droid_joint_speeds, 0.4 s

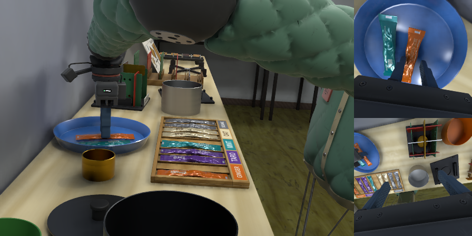R joints 138 57 -111 115 121 -98 55, 614 -293 309, 0 0 -100, 0 -100 0, 110. L joints 108 28 -107 110 -78 76 -92, 690 -10 23, 0 0 -100, 17 -99 0, 33. Torso joints 449. Camera 579 915 328, -6 -96 -28, -100 4 6

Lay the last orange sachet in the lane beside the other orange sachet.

[0.00, 0.00, 0.00, 0.00, 0.00, 0.00, 0.00, 0.00, -0.02, 0.02, -0.01, 0.02, -0.03, -0.01, 0.00, 0.70, 0.000]
